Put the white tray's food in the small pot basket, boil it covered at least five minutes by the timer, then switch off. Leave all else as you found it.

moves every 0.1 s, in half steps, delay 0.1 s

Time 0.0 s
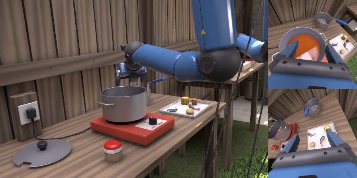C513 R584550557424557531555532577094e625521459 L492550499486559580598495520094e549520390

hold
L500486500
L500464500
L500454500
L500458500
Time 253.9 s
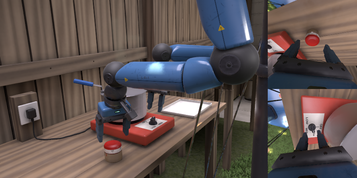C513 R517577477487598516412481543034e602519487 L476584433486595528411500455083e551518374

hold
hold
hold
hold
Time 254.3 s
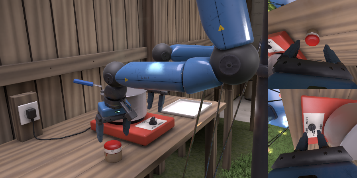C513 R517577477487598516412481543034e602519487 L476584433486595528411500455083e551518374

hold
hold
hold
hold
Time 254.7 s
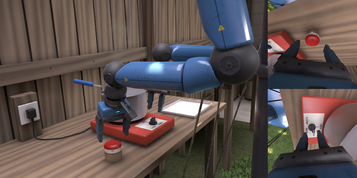C513 R517577477487598516412481543034e602519487 L476584433486595528411500455083e551518374

hold
hold
hold
hold
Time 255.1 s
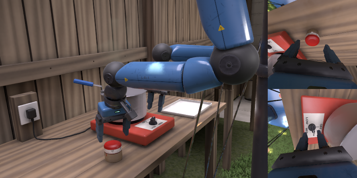C513 R517577477487598516412481543034e602519487 L476584433486595528411500455083e551518374

hold
hold
hold
hold
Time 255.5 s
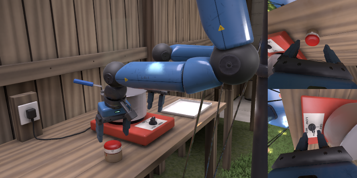C513 R517577477487598516412481543034e602519487 L476584433486595528411500455083e551518374

hold
hold
hold
hold
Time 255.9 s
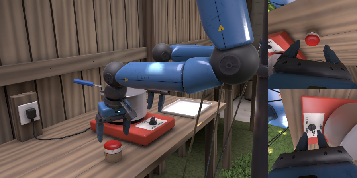C513 R517577477487598516412481543034e602519487 L476584433486595528411500455083e551518374

hold
hold
hold
hold
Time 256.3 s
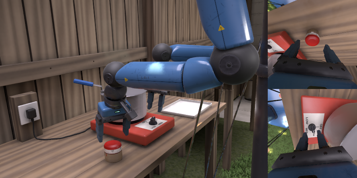C513 R517577477487598516412481543034e602519487 L476584433486595528411500455083e551518374

hold
hold
hold
hold
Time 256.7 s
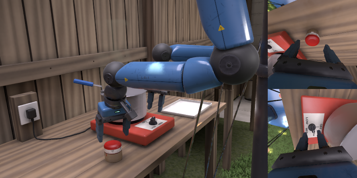C513 R517577477487598516412481543034e602519487 L476584433486595528411500455083e551518374

hold
hold
hold
hold
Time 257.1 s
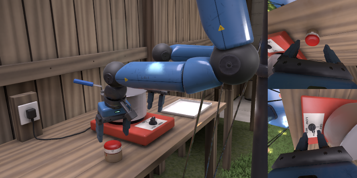C513 R517577477487598516412481543034e602519487 L476584433486595528411500455083e551518374

hold
hold
hold
hold
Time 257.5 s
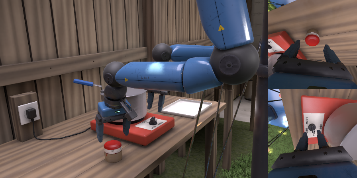C513 R517577477487598516412481543034e602519487 L476584433486595528411500455083e551518374

hold
hold
hold
hold
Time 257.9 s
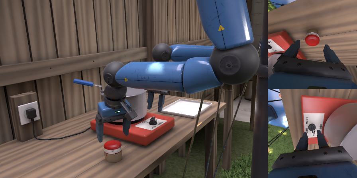C513 R517577477487598516412481543034e602519487 L476584433486595528411500455083e551518374

hold
hold
hold
hold
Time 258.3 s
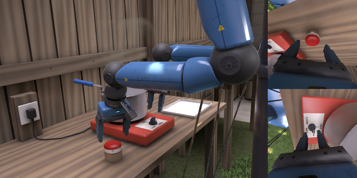C513 R517577477487598516412481543034e602519487 L476584433486595528411500455083e551518374

hold
hold
hold
hold
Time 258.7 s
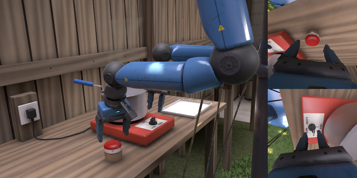C513 R517577477487598516412481543034e602519487 L476584433486595528411500455083e551518374

hold
hold
hold
hold
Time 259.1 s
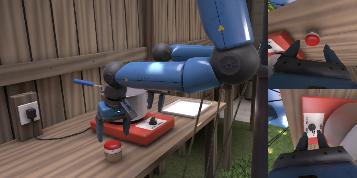C513 R517577477487598516412481543034e602519487 L476584433486595528411500455083e551518374

hold
hold
hold
hold
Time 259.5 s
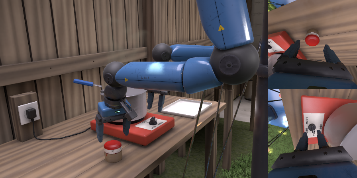C513 R517577477487598516412481543034e602519487 L476584433486595528411500455083e551518374

hold
hold
hold
hold
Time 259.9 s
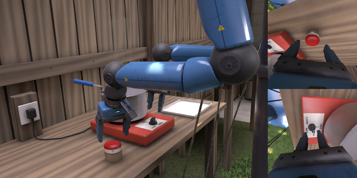C513 R517577477487598516412481543034e602519487 L476584433486595528411500455083e551518374

hold
hold
hold
hold
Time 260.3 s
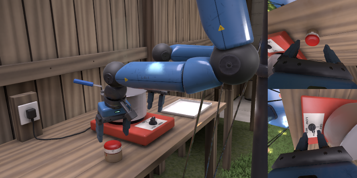C513 R517577477487598516412481543034e602519487 L476584433486595528411500455083e551518374

hold
hold
hold
hold
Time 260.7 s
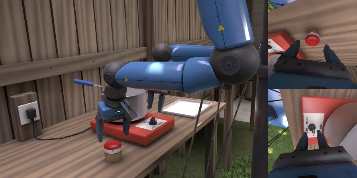C513 R517577477487598516412481543034e602519487 L476584433486595528411500455083e551518374

hold
hold
hold
hold
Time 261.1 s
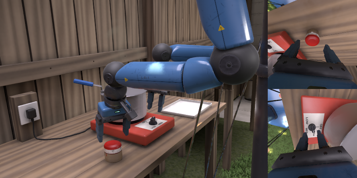C513 R517577477487598516412481543034e602519487 L476584433486595528411500455083e551518374

hold
hold
hold
hold
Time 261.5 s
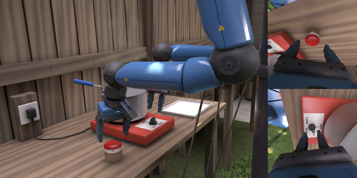C513 R517577477487598516412481543034e602519487 L476584433486595528411500455083e551518374

hold
hold
hold
hold
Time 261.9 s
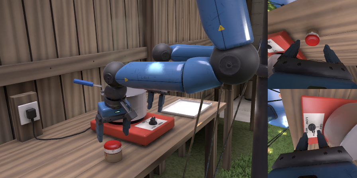C513 R517577477487598516412481543034e602519487 L476584433486595528411500455083e551518374

hold
hold
hold
hold
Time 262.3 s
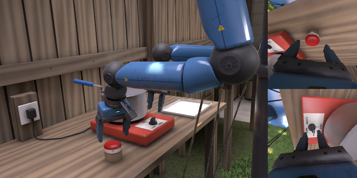C513 R517577477487598516412481543034e602519487 L476584433486595528411500455083e551518374

hold
hold
hold
hold
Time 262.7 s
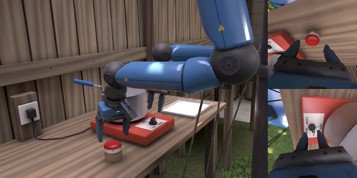C513 R517577477487598516412481543034e602519487 L476584433486595528411500455083e551518374

hold
hold
hold
hold
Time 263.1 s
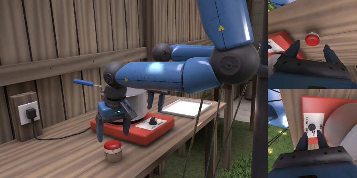C513 R517577477487598516412481543034e602519487 L476584433486595528411500455083e551518374

hold
hold
hold
hold
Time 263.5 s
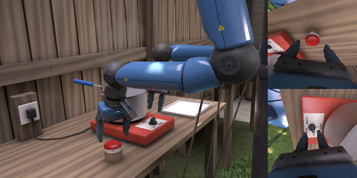C513 R517577477487598516412481543034e602519487 L476584433486595528411500455083e551518374

hold
hold
hold
hold
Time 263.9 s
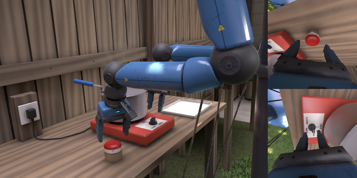C513 R517577477487598516412481543034e602519487 L476584433486595528411500455083e551518374

hold
hold
hold
hold
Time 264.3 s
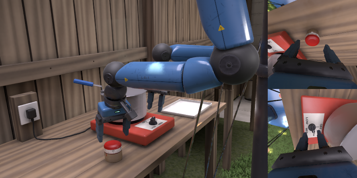C513 R517577477487598516412481543034e602519487 L476584433486595528411500455083e551518374

hold
hold
hold
hold
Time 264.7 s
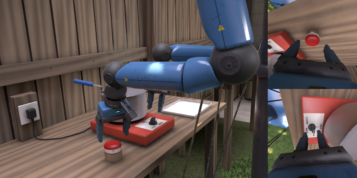C513 R517577477487598516412481543034e602519487 L476584433486595528411500455083e551518374

hold
hold
hold
hold
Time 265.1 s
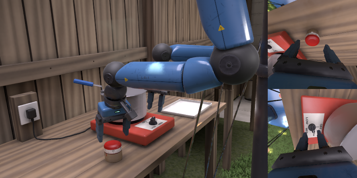C513 R517577477487598516412481543034e602519487 L476584433486595528411500455083e551518374

hold
hold
hold
hold
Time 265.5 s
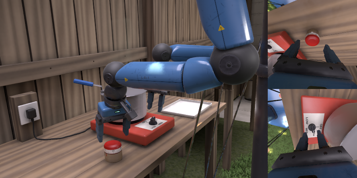C513 R517577477487598516412481543034e602519487 L476584433486595528411500455083e551518374

hold
hold
hold
hold
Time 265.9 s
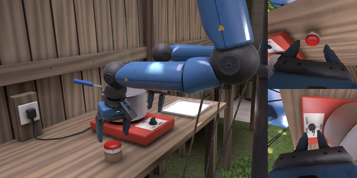C513 R517577477487598516412481543034e602519487 L476584433486595528411500455083e551518374

hold
hold
hold
hold
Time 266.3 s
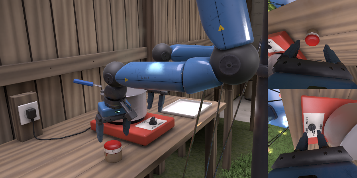C513 R517577477487598516412481543034e602519487 L476584433486595528411500455083e551518374

hold
hold
hold
hold
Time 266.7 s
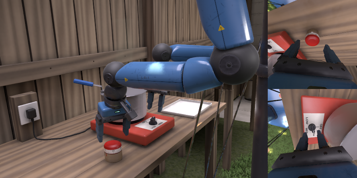C513 R517577477487598516412481543034e602519487 L476584433486595528411500455083e551518374

hold
hold
hold
hold
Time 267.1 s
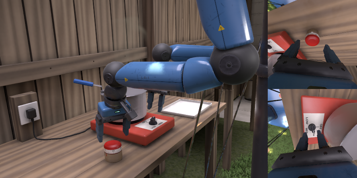C513 R517577477487598516412481543034e602519487 L476584433486595528411500455083e551518374

hold
hold
hold
hold
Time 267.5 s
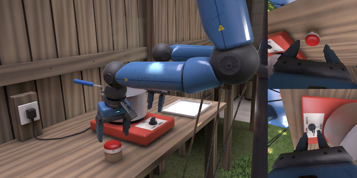C513 R517577477487598516412481543034e602519487 L476584433486595528411500455083e551518374

hold
hold
hold
hold
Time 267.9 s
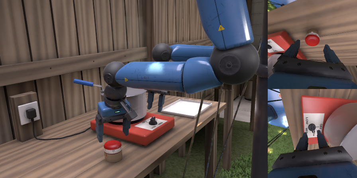C513 R517577477487598516412481543034e602519487 L476584433486595528411500455083e551518374

hold
hold
hold
hold
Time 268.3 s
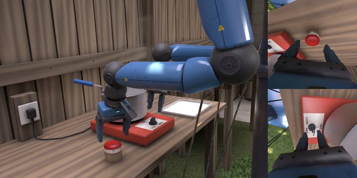C513 R517577477487598516412481543034e602519487 L476584433486595528411500455083e551518374

hold
hold
hold
hold
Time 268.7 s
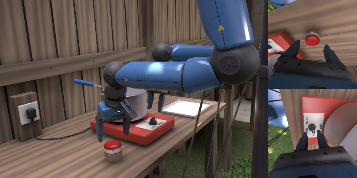C513 R517577477487598516412481543034e602519487 L476584433486595528411500455083e551518374

hold
hold
hold
hold
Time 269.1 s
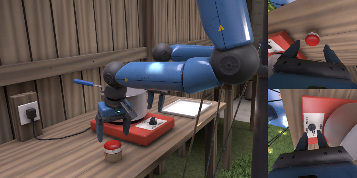C513 R517577477487598516412481543034e602519487 L476584433486595528411500455083e551518374

hold
hold
hold
hold
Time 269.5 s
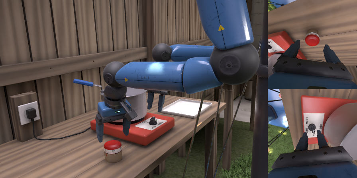C513 R517577477487598516412481543034e602519487 L476584433486595528411500455083e551518374

hold
hold
hold
hold
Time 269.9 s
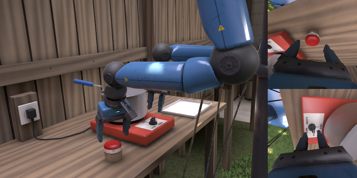C513 R517577477487598516412481543034e602519487 L476584433486595528411500455083e551518374

hold
hold
hold
hold
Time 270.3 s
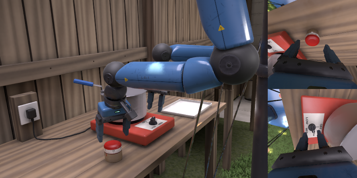C513 R517577477487598516412481543034e602519487 L476584433486595528411500455083e551518374

hold
hold
hold
hold
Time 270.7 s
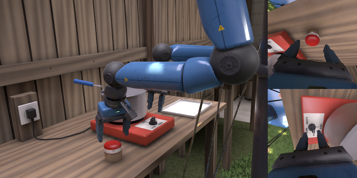C513 R517577477487598516412481543034e602519487 L476584433486595528411500455083e551518374

hold
hold
hold
hold
